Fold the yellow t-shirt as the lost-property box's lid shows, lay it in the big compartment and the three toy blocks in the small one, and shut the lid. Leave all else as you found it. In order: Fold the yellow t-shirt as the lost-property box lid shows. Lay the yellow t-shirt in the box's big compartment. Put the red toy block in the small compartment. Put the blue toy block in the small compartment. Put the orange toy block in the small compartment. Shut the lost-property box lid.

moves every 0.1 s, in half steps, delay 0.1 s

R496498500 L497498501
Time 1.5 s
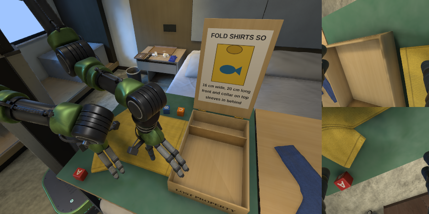C542 R446621323500600500574500432126t500425646i512574647m488574647e376543329 L497619316535588468435548559126t500575645i512426647m488426647e424556382

L499488508499498497500
L501476522499496493500
L504462537499492488500
L506452551498490484500
L507444558497488481500
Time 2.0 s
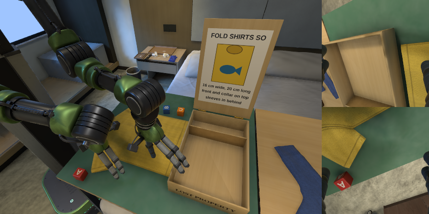C542 R446622323500600500574500432126t500425646i512574647m488574647e376543329 L497616318538587468436550558126t500575645i512426647m488426647e423559385

L509438563498486479500
L511434568498484479500
L512430571499484478500
L512430571499484478500
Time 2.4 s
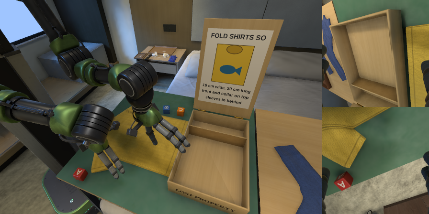C542 R446621323500600500574500432126t500425646i512574647m488574647e376543329 L499607328549582470437557553126t500575645i512426647m488426647e418565391

L510432570497484477500
L511434568499484478500
L508438565498486479500
L509442559499488482500
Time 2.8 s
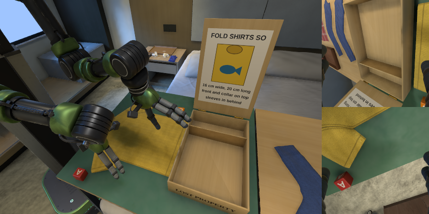C542 R446621323500600500574500432126t500425646i512574647m488574647e377543329 L502596339561575474440565547126t500575645i512426647m488426647e413569397

L508448552498488484500
L505460539499490487500
hold
hold
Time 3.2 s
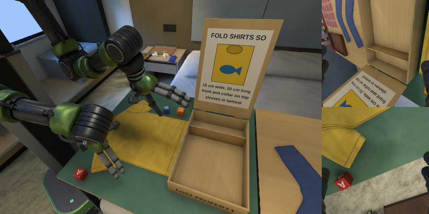C542 R446621323500600500574500432126t500425646i512574647m488574647e377543329 L504588348569569477443571543126t500575645i512426647m488426647e411571401

hold
L497498501
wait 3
L496496500
hold
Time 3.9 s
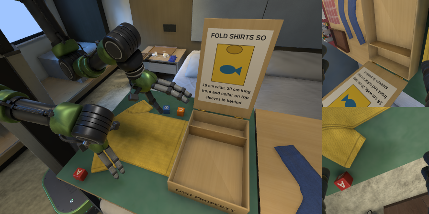C542 R446621323500600500574500432126t500425646i512574647m488574647e377543329 L504587349570568478444572542126t500575645i512426647m488426647e410571401

L494496499
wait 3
B500501499
B497506495
B493516486
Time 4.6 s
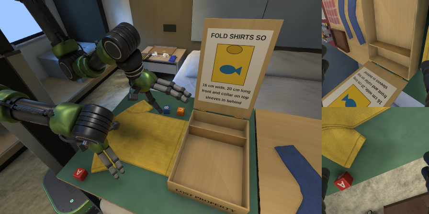C542 R446621323500600500574500432126t500425646i512574647m488574647e377543329 L503587349570568478444572542126t500575645i512426647m488426647e410572401

B488529476
B485540467
B482549460
B479555454
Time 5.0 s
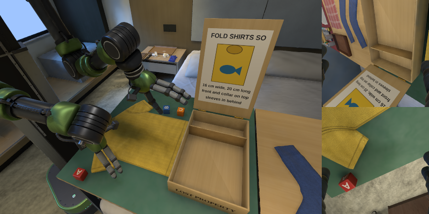C542 R444621325500600501569500428126t500425646i512574647m488574647e376543336 L503586348569567474447572546126t500575645i512426647m488426647e414572406

B477560450
B477562448
B478562448
B478559450
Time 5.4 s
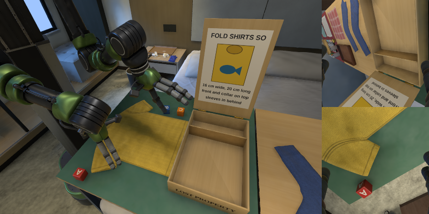C542 R444621334500600500559500419126t500425646i512574647m488574647e377543353 L506586348565567465454572552126t500575645i512426647m488426647e425572417

B480555454
B482548460
B485539467
B488529476
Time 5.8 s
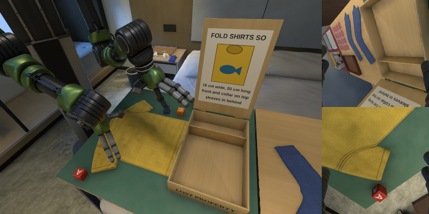C542 R444621341500600500547500412126t500425646i512574647m488574647e381543369 L508587347559568456461572558126t500575645i512426647m488426647e436571426

B493518485
hold
hold
hold
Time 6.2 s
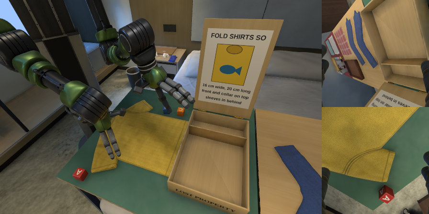C542 R445621344500600500543500410126t500425646i512574647m488574647e382543375 L508587347557568453464572560126t500575645i512426647m488426647e441571429

hold
hold
hold
hold
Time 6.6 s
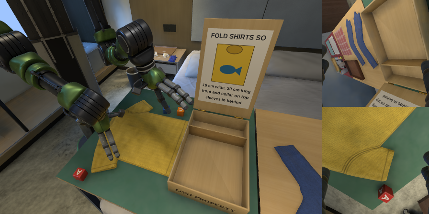C542 R444622343500600500543500410126t500425646i512574647m488574647e382543375 L507587346557568453464572560126t500575645i512426647m488426647e441572429

hold
L496498498
hold
hold
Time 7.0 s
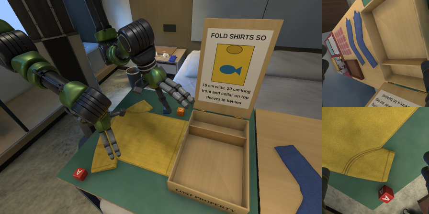C542 R445621344500600500543500410126t500425646i512574647m488574647e382543375 L508587346557568453464572560126t500575645i512426647m488426647e441572429

hold
hold
R497500503 L497500501
R496510500e503506497 L497510501e502512496
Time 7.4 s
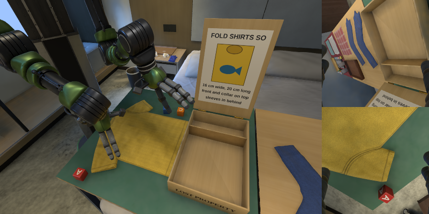C542 R444621344500600500543500410126t500425646i512574647m488574647e382543375 L508587346557568453464572560126t500575645i512426647m488426647e441572429

R496528500e503524497 L496528500e502530496
R496548500e504540495 L496548500e501546498
R497560503e507546494 L497562501e500556500
R497564501e507546494 L497564501e500558500
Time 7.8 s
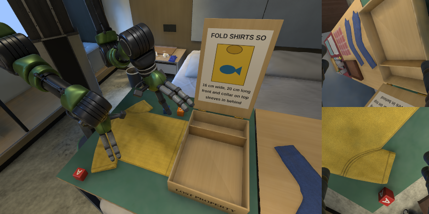C542 R444625344500600500543500410126t500425646i512574647m488574647e383546374 L508590346557568453464572560126t500575645i512426647m488426647e441575429

R497556503e503552497 L497556501e501558498
R497540503e500552500 L497540503e502548495
hold
L497506501
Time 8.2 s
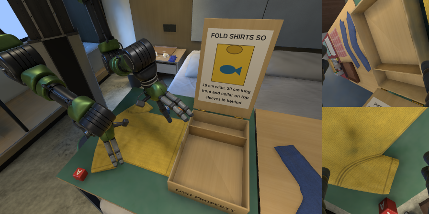C542 R444635344500600500543500410126t500425646i512574647m488574647e383555374 L508600346557568453464572560126t500575645i512426647m488426647e441584429

hold
hold
R496500500500502500500t500502500i500498500m500498500 L493504501497496501500t500498500i500502500m500502500
R495500498498504499500t500504502i500497501m500497501 L488508501495492502500t500495502i500504502m500504502
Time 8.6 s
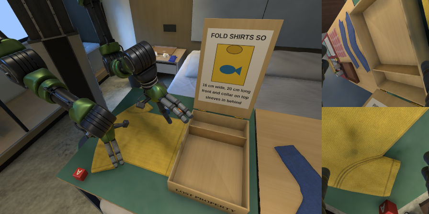C542 R444636344500600500543500410126t500425646i512574647m488574647e382557375 L508601346557568453464572560126t500575645i512426647m488426647e441586429

R493502495498508499500t500503500i500497500m500497500 L483512499492488503500t500497500i500503500m500503500
R492502494498508499500t500504501i500497501m500497501 L480514500489484504500t500496501i500503501m500503501
R491502496498510499500t500511503i500491503m500491503 L478514499489484504500t500489503i500509502m500509502
R491502496498510499500t500503499i500497499m500497499 L478516499489482506500t500497499i500503499m500503499
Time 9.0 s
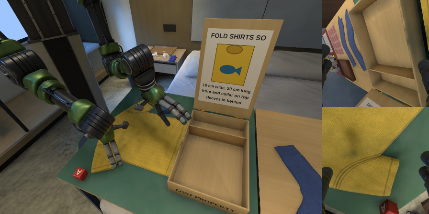C542 R444636343500600499540500408123t500430647i512570647m488570647e382558375 L506603346559567454459573554123t500570646i512430648m488430648e440587430

R491504496498510499500 L479518497489482506500
R492504494498510499500t500498498i500501498m500501498 L479520497489480506500t500502497i500500498m500500498
R492502494498510499500t500502499i500498499m500498499 L479520497488480508500t500498499i500503499m500503499
R492502494498512499500t500504500i500496500m500496500 L480518496488478508500t500496501i500503501m500503501
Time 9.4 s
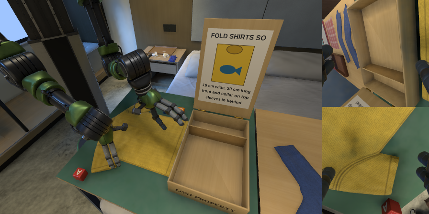C542 R443637342500600498534499406116t500433646i512566647m488566647e380560375 L503606346562566457452575545115t500567645i512434647m488434647e438588432

R490502493498512499500i500496500m500496500 L478520495487478510500t500487503i500509502m500509502
R490504493498512499500t500504500i500496500m500496500 L478520495487476510500t500495500i500504500m500504500
R490504493498512499500i500496500m500496500 L478522495486476511500t500498499
R490504493498514499500t500503500i500496500m500496500 L481522494486474511500t500501498i500501499m500501499
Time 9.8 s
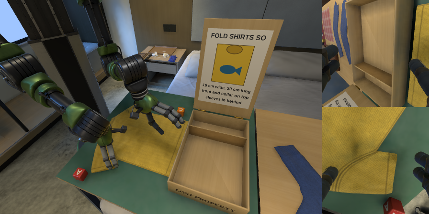C542 R442638340500600498528498404106t500438646i512561647m488561647e379561374 L500610345564566460443575533100t500558647i512441648m488441648e436589433

R490502493498514499500t500503500i500496500m500496500 L482524492486474511500t500498499i500503499m500503499
R490502493498514499500t500503500i500496500m500496500 L482524492486472511500t500498500i500501500m500501500
R490502493500514500500t500503500i500496500m500496500 L481524489487472514500t500489501i500508501m500508501
R487504494500514500500t500503500i500495500m500495500 L483524488486470516500t500495500i500504500m500504500
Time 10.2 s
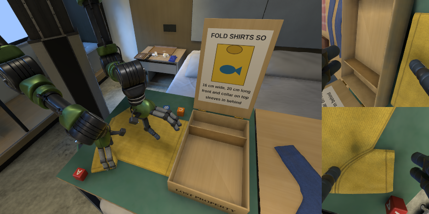C542 R441639339500600497521497402098t500441646i512557647m488557647e377563374 L498614343565567464434573518097t500557646i512443647m488443647e435589434

R487504494500514500500t500503500i500495500m500495500 L484524486486470516500
R487504494499514497500t500503500i500495500m500495500 L485524485486468516500t500498499i500503499m500503499
R490502493499516497500t500503500i500496500m500496500 L486524483488468517500i500504500m500504500
R489502495498516499500t500503500i500495500m500495500 L486524483487468518500t500495500i500503500m500503500
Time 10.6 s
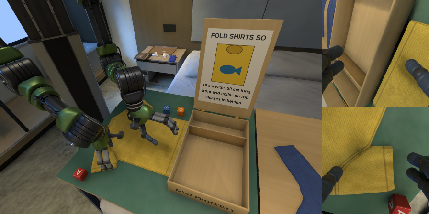C542 R440639338500600497513497401089t500445646i512551647m488551647e375565374 L495618341565570470427568501085t500551645i512449647m488449647e435589433

R487502494500516500500t500504500 L487524481487468520500t500497500i500503500m500503500
R487502494500516500500t500507500i500495500m500495500 L488526482488466521500t500495500i500503500m500503500
R487502494500516500500t500504500 L489524480488466521500t500487500i500510500m500510500
R489502495500514500500t500504500i500495500m500495500 L491524481490466522500t500496500i500505500m500505500
